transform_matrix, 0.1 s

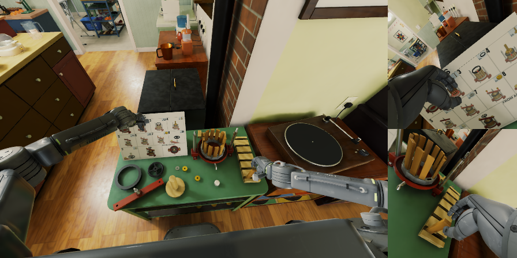R 364 -328 138, -1 1 -100, 99 -14 -1, 23, tips 12 21 104, 20 57 105, 5 57 105, -8 34 56, -18 33 50. L 612 208 227, 1 -5 -100, -100 -6 -1, 20, tips 12 -23 105, 20 -55 106, 5 -56 105, -8 -33 56, -18 -33 50. Base. Head -6 52. Camera 128 -8 789, 62 -6 -78, -10 -99 0
right matrix: 0.137 0.991 -0.007 0.364 0.991 -0.137 0.005 -0.328 0.004 -0.008 -1.000 0.138; gripper: 0.023; thumb: 0.012 0.021 0.104; index: 0.020 0.057 0.105; middle: 0.005 0.057 0.105; ring: -0.008 0.034 0.056; little: -0.018 0.033 0.050
left matrix: 0.060 -0.998 0.012 0.612 -0.997 -0.061 -0.051 0.208 0.051 -0.009 -0.999 0.227; gripper: 0.020; thumb: 0.012 -0.023 0.105; index: 0.020 -0.055 0.106; middle: 0.005 -0.056 0.105; ring: -0.008 -0.033 0.056; little: -0.018 -0.033 0.050
base: 0.000 0.000 0.000
head: -0.101 0.900

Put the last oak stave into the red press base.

right matrix: 0.137 0.991 -0.007 0.364 0.991 -0.137 0.005 -0.328 0.004 -0.008 -1.000 0.116; gripper: 0.015; thumb: 0.012 0.025 0.104; index: 0.020 0.053 0.105; middle: 0.005 0.052 0.105; ring: -0.008 0.035 0.055; little: -0.017 0.033 0.050
left thumb: 0.013 -0.023 0.105; index: 0.020 -0.054 0.106; little: -0.017 -0.033 0.050
